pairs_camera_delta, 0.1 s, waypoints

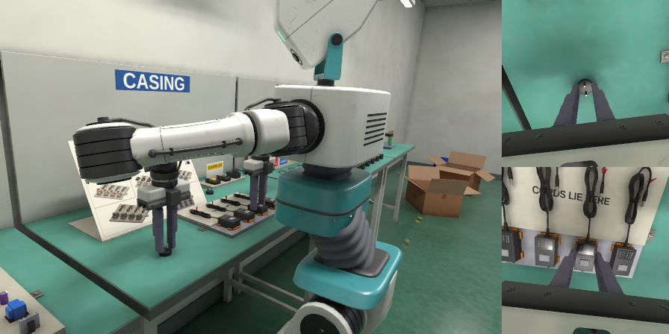R 24 133 1126, -5 97 23, 59 -16 79, 38. L -223 204 835, -5 97 23, 62 -15 77, 26. Base. Camera 1227, 5 -97 -23

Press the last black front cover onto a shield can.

R: position x=-1 y=+17 z=+4 rotation rx=-0.2 ry=+0.2 rz=+0.4 grip=-10 | L: position x=-1 y=+0 z=+0 rotation rx=-0.1 ry=+0.8 rz=+0.1 | base forward=-1 left=+0 turn_left=+0.0
